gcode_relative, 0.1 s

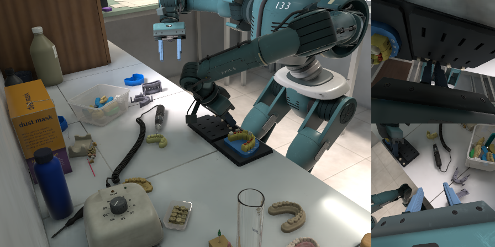R 396 -181 142, 32 54 -77, 86 -51 0, 50. L 374 137 23, -57 0 -82, 1 -100 0, 9. Base. Camera 895 838 515, -41 -77 -49, -87 50 -6

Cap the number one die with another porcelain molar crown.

T2 G91 G1 X0.0 Y0.0 Z7.0 A0.0 B0.0 C0.0 S6.1
